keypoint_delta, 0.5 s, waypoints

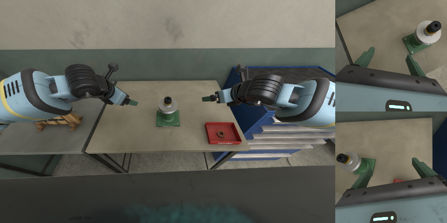R 224 352 389, -22 71 66, 95 0 32, 110. L -183 350 376, 23 80 56, 80 17 -57, 88. Base. Head -2 50. Camera 558, 0 77 64, 100 0 0

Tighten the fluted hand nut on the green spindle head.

R500500500495500499504500502 L465512481517464549478499499 B500500500
